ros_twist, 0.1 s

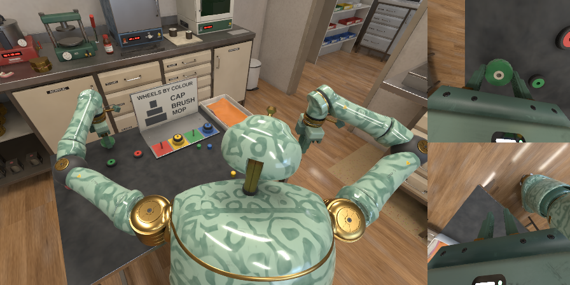R 442 -254 130, 0 0 -100, -100 0 0, 22. L 573 545 37, 0 0 -100, -85 -53 0, 55. Base. Camera -129 101 691, 73 -3 -68, -2 -100 2

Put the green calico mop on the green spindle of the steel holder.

right_twist: {linear: {x: 0.000, y: 0.000, z: 0.000}, angular: {x: 0.00, y: 0.00, z: 0.00}}
right_gripper: {position: 0.022}
left_twist: {linear: {x: -0.038, y: -0.144, z: 0.092}, angular: {x: 0.00, y: 0.00, z: 0.00}}
left_gripper: {position: 0.050}
cmd_vel: {linear: {x: 0.000, y: 0.000}, angular: {z: 0.00}}
